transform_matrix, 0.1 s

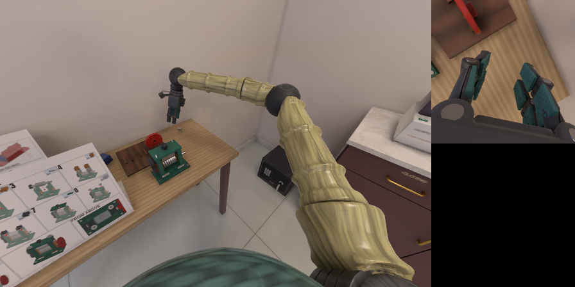R 905 54 934, 8 28 -96, 95 -31 -1, 50. Camera 133 -20 1360, 74 -17 -65, -23 -97 0
matrix: 0.301 0.950 0.079 0.905 0.907 -0.311 0.282 0.054 0.293 -0.013 -0.956 0.934; gripper: 0.050

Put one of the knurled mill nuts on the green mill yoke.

matrix: 0.173 0.984 0.034 0.939 0.962 -0.176 0.206 0.048 0.209 -0.003 -0.978 0.917
